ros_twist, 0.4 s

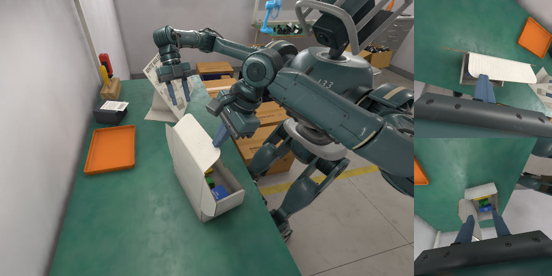R 491 -197 252, -2 50 -86, -100 0 2, 40. L 508 82 288, 25 -21 -95, -5 -98 20, 0. Base. Camera 721 394 632, -38 -65 -66, -88 48 3

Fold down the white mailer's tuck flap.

right_twist: {linear: {x: 0.000, y: 0.000, z: 0.000}, angular: {x: 0.00, y: 0.00, z: 0.00}}
right_gripper: {position: 0.040}
left_twist: {linear: {x: -0.030, y: 0.000, z: -0.091}, angular: {x: 0.00, y: -0.13, z: 0.00}}
left_gripper: {position: 0.000}
cmd_vel: {linear: {x: 0.000, y: 0.000}, angular: {z: 0.000}}
